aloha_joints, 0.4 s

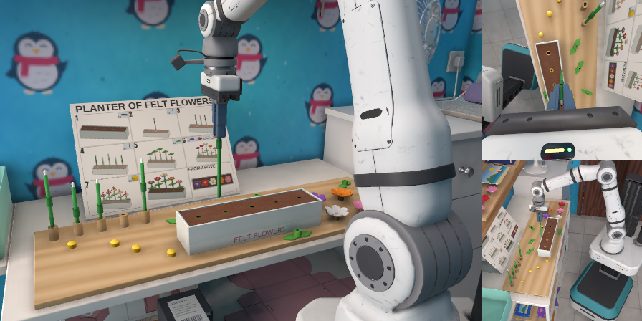R joints 61 13 102 1 65 -83, 295 -416 246, 1 0 -100, 37 -93 0, 6. Torso joints 395. Base. Camera 269 420 454, -2 -95 -31, -100 2 1
[1.061, 0.219, 1.776, 0.011, 1.142, -1.443, 0.05, 0.395, 0.000, 0.000, 0.000]

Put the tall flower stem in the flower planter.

[1.194, 0.143, 1.892, -0.002, 1.103, -1.626, 0.06, 0.395, 0.000, 0.000, 0.000]
